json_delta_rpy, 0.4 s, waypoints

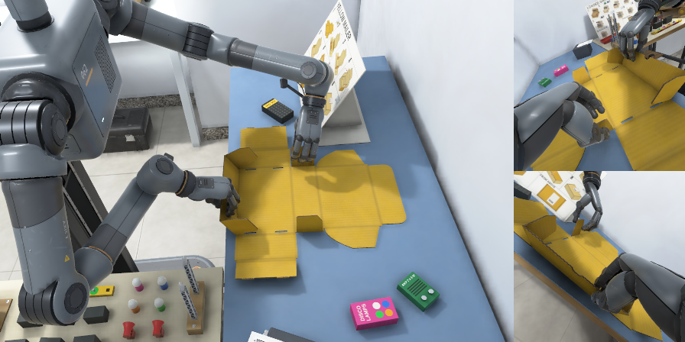R 347 -66 51, 19 2 -98, 98 6 20, 0, tips 17 36 123, 24 52 124, 6 51 123, -13 48 121. L 548 97 64, -27 1 -96, 6 100 0, 28, tips 16 -25 123, 26 -69 125, 6 -69 125, -15 -69 121. Base. Camera 456 -792 932, -2 69 -72, 100 -5 -8

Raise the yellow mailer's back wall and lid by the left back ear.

{"right": {"position": {"x": -1.4, "y": 0.1, "z": -3.2}, "rotation": {"roll": -0.3, "pitch": 0.5, "yaw": 0.2}, "thumb": {"thumb_x": 1.4, "thumb_y": 22.9, "thumb_z": -9.9}, "index": {"index_x": -1.0, "index_y": -15.3, "index_z": -7.0}, "middle": {"middle_x": 0.0, "middle_y": -4.4, "middle_z": -2.4}, "ring": {"ring_x": 0.0, "ring_y": -2.2, "ring_z": -1.0}}, "left": {"position": {"x": 0.3, "y": -0.6, "z": -1.1}, "rotation": {"roll": 0.1, "pitch": -0.2, "yaw": 0.0}, "grip": 0.22, "thumb": {"thumb_x": 0.0, "thumb_y": -4.0, "thumb_z": 0.0}, "index": {"index_x": 0.0, "index_y": 3.0, "index_z": 0.0}, "middle": {"middle_x": 0.0, "middle_y": 4.5, "middle_z": 0.0}, "ring": {"ring_x": 0.0, "ring_y": 4.0, "ring_z": 0.0}}}
